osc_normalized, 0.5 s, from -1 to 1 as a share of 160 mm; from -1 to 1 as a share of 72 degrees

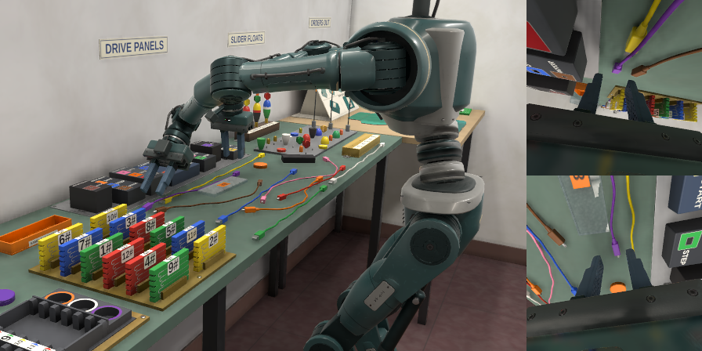R 513 -30 874, 0 -16 -99, 100 4 -1, 34. L 559 295 847, 0 71 -70, -100 1 1, 34. Base. Camera -245 1430 1282, 40 -88 -28, -90 -42 4

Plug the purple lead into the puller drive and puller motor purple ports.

[0.000, 0.000, 0.000, 0.000, 0.000, 0.000, 0.39, -0.008, 0.074, -0.080, -0.006, -0.001, -0.019, 0.62, 0.000, 0.000, 0.000]
